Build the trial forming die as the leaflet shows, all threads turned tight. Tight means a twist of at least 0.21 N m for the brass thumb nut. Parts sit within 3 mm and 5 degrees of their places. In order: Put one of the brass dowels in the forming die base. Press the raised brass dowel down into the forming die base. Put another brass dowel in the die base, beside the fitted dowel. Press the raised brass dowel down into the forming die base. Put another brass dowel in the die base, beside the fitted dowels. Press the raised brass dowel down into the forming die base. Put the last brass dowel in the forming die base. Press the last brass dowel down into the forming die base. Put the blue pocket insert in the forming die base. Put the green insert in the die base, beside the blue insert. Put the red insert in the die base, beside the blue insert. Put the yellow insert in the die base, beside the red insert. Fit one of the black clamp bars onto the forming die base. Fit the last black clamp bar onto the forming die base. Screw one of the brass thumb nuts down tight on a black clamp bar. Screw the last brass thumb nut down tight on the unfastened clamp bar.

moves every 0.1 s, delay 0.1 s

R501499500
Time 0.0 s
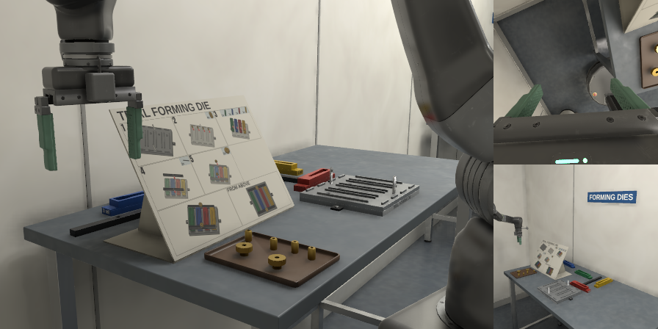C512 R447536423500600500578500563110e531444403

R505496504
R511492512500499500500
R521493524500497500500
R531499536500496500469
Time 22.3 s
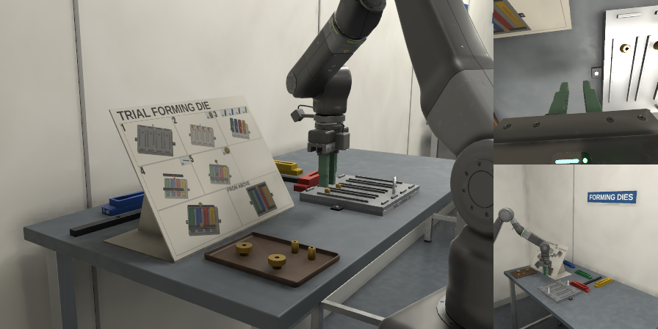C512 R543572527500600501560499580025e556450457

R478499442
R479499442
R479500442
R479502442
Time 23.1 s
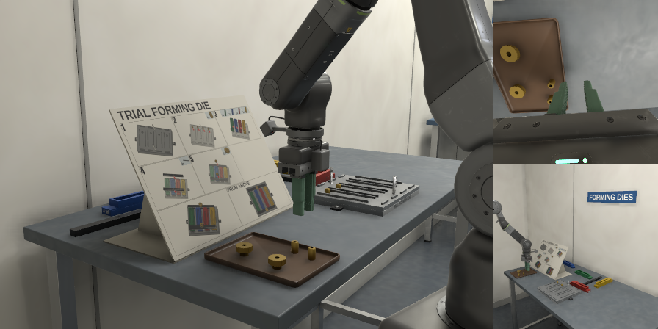C512 R525574478500600500560499580025e550440431

R492510479
R496506490
hold
hold
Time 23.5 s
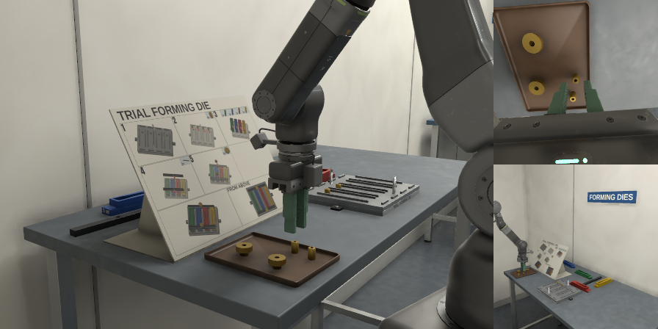C512 R522577471500600500560500580025e548440429

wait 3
R501500500
hold
hold
R500500500
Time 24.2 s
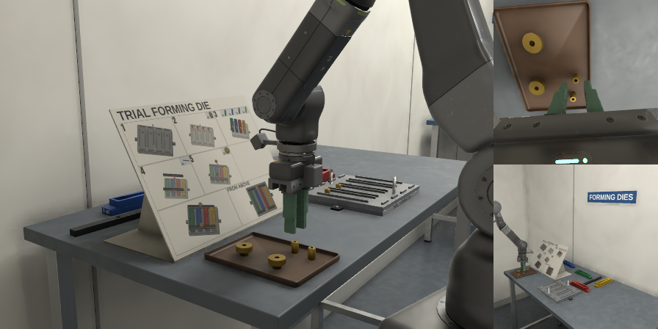C512 R522577471500600500560500580025e548440429

hold
R501501500
R501505500
R500510499
R500512499
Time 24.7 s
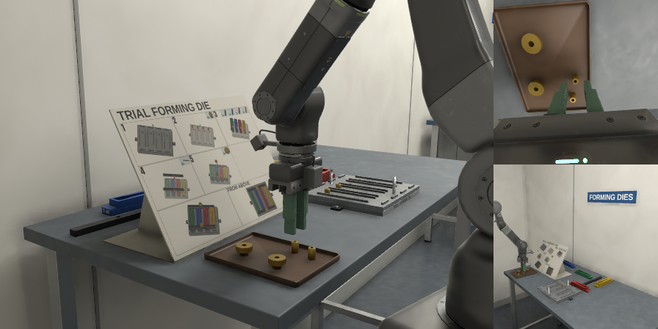C512 R522578471500600500560500580025e547441430

R501512500
R501510500
R500507500
R500503499
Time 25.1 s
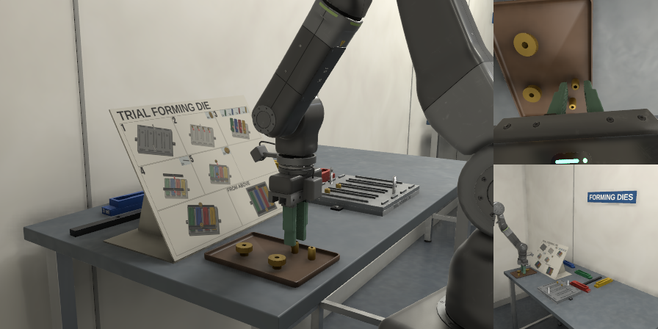C512 R522584471500600500560500580025e543444434

R501501499
hold
R501499500500500500475
hold
hold
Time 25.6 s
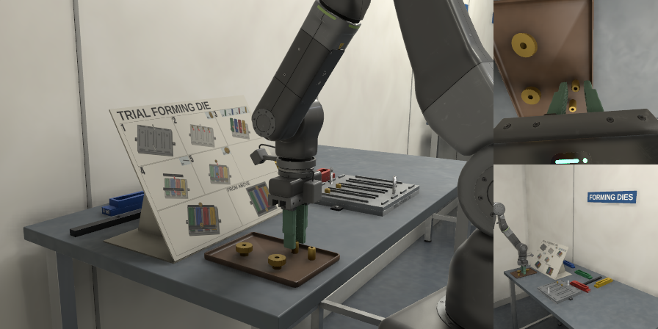C512 R522584471500600500560500580025e542444434

hold
hold
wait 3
R504492508
R508485519
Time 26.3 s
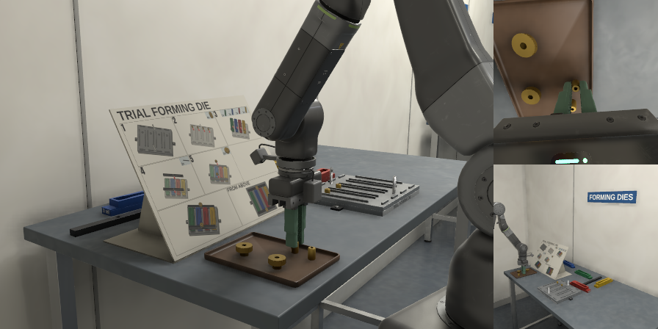C512 R522584471500600500560500580012e544443434

R516482536
R522484549
R525487558
R525490560
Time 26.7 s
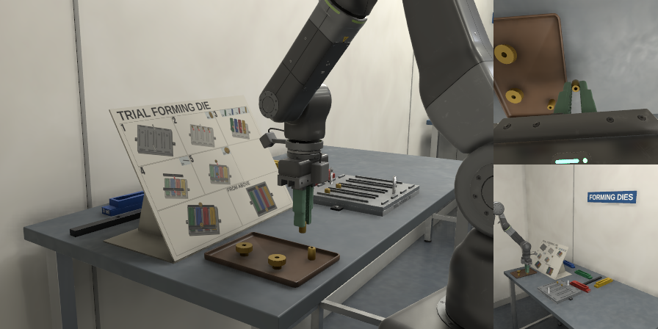C512 R529577488500600499560501580012e551443441

R526492561
R526494561
R526496560
R525496560
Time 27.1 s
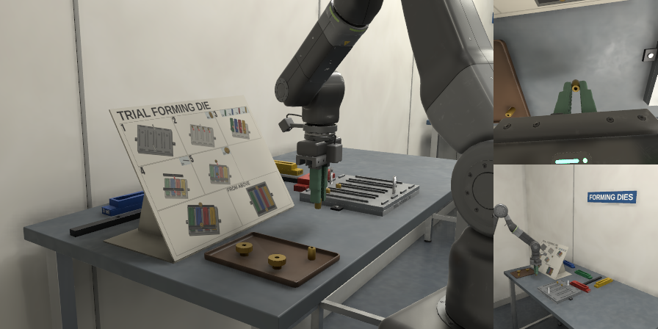C512 R539574511500600499560501580012e555447452

R525497561
R526498560
R526499560
R525499560
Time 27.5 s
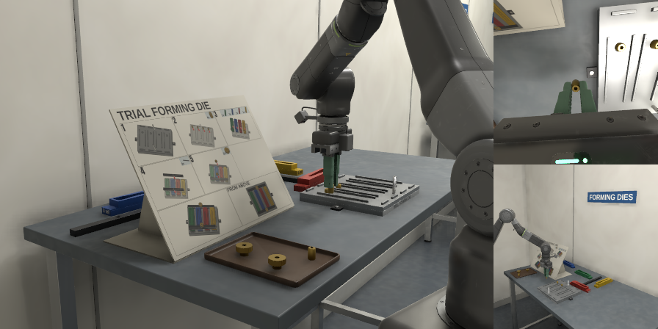C512 R550573538500600499560501580012e559456467

R525501560
R525503559
R523505556
R521506550
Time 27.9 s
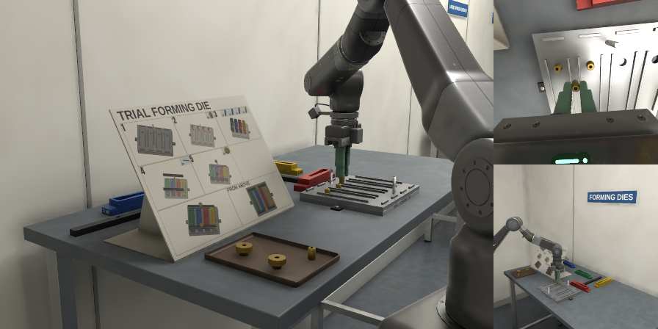C512 R563574567500600499560501580012e565475487

R515508537
R509509523
R504505510
R501501502
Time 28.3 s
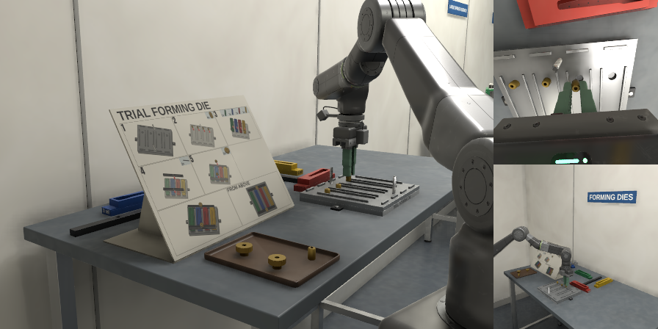C512 R568578581500600499560501580012e567486495

hold
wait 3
R499498498
hold
R499498498
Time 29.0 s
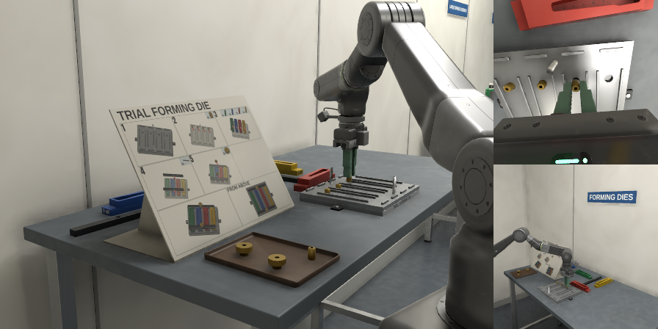C512 R568578582500600500560500580012e567487495

hold
hold
R500502499
R500506499
R500508498
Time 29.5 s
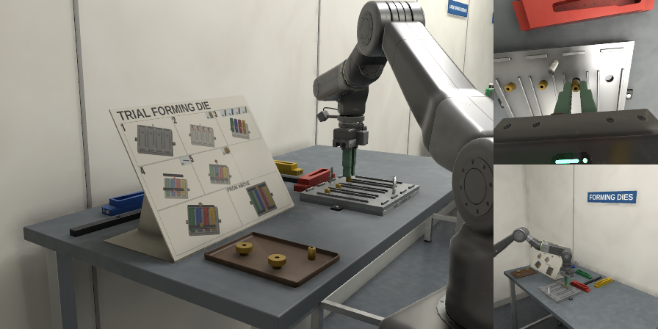C512 R568579582500600500560500580012e567487495

R500506498
R500504498
hold
hold
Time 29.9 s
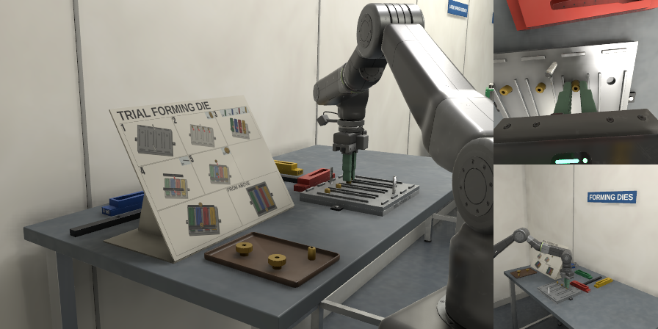C512 R568581582500600500560500580012e567488496

R500499499500500500500
hold
hold
hold
R500499499500500500510
R500499499500500500509
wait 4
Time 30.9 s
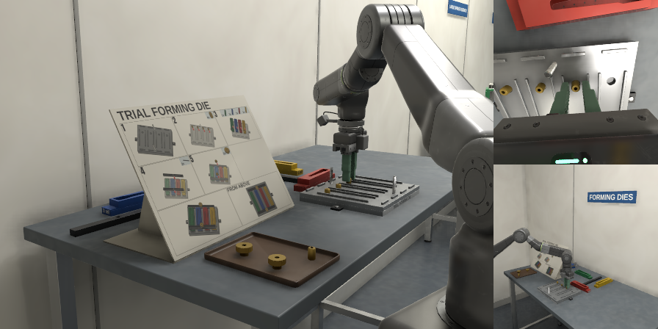C512 R568581582500600500560500580021e567488496

hold
R500495498
R500490498
R503490503
R507495509
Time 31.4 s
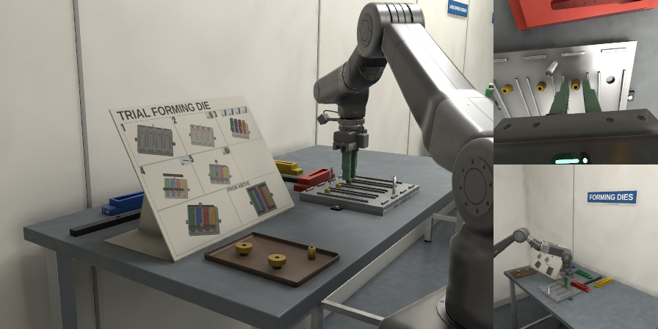C512 R569580582500600500560500580021e567487495

R507502508
R503506503
R500507499
R500509498
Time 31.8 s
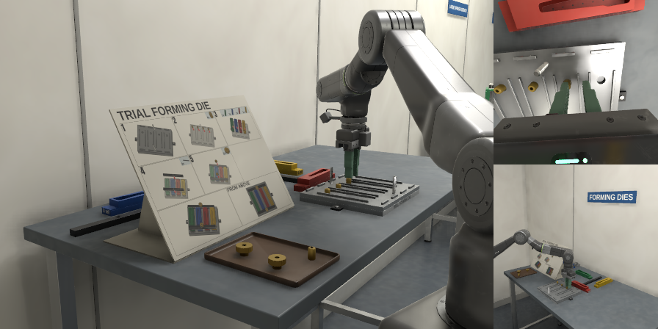C512 R571580585500600500560500580021e568491497

R500512498
R500513498
R500513498
R500514498
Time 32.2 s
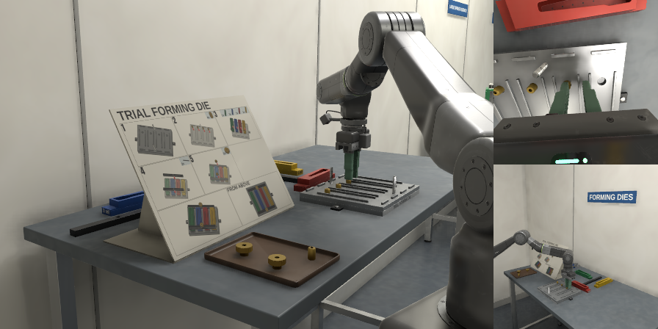C512 R571581585500600500560500580021e568492498

hold
hold
R497500489
R493487478
R487481461
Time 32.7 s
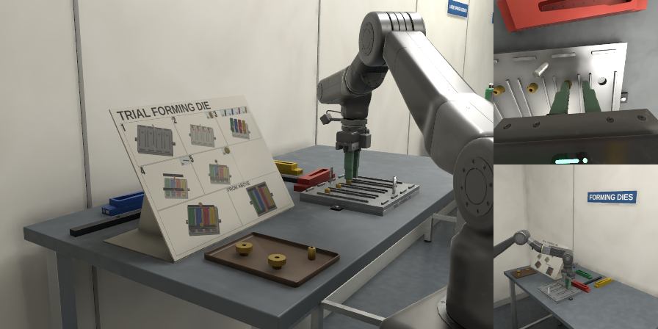C512 R570581583499600499560501580021e568487495

R483480449
R481486441
R480491439
R480494439
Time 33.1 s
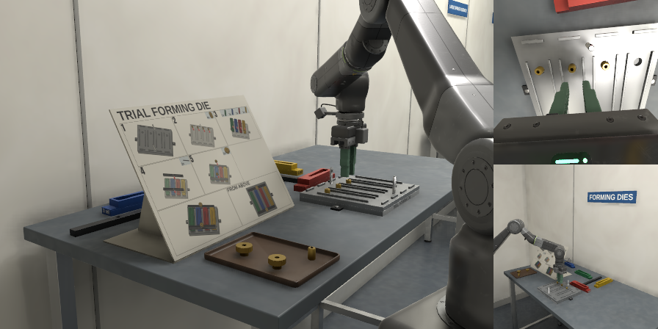C512 R562574561500600500560500580021e564466479

R480495439500500500503
R480496438
R479496438
R479497439
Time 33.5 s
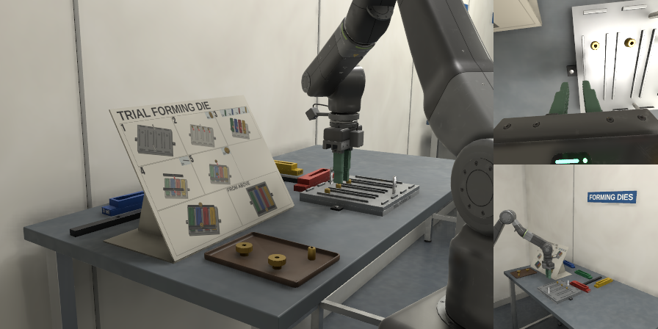C512 R555572539500600501560499580021e561455466

R480498439
R480499439
R480500439
R480501439
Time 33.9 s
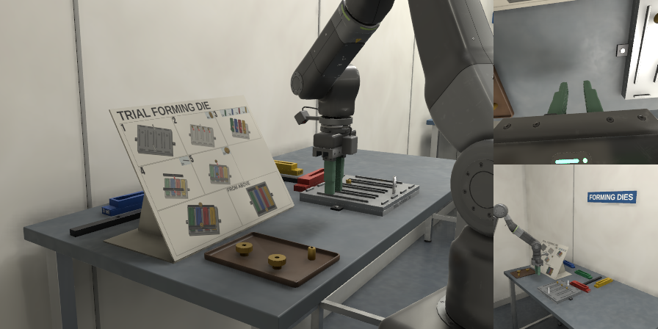C512 R545572513500600501560499580024e558445450

R480501439
R480502439
R480504440
R482506444
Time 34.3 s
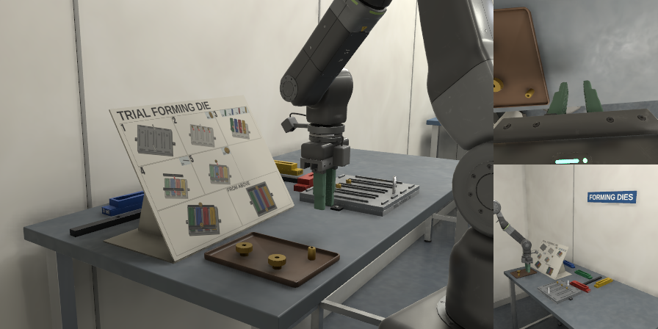C512 R536572486500600501560499580024e556439435

R484507450
R488509463
R491510476
R495507489
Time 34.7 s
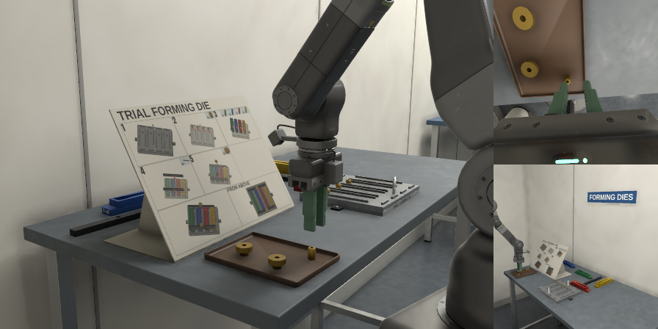C512 R529576464500600501560499580024e552437425

hold
hold
hold
hold
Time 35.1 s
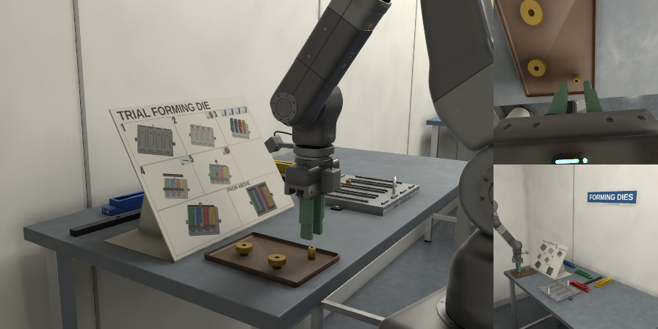C512 R528577463500600500560500580024e552438425

hold
R501500500
hold
R501500500
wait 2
R501505500
R501510500
